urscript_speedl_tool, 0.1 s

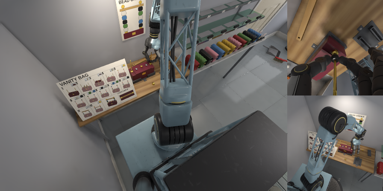R 58 659 722, -6 98 -17, 92 -1 -39, 18, tips 0 -22 175, 30 95 176, 0 19 177, -30 94 176. Camera 799, 0 86 51, 100 0 0

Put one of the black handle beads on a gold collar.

speedl(in_tool([0.005, -0.002, 0.018, 0.00, 0.00, 0.00]), a=5)
rq_move(250)
set_thumb([0.000, 0.000, 0.000])
set_index([0.000, 0.000, 0.000])
set_middle([0.000, 0.000, 0.000])
set_ring([0.000, 0.000, 0.000])
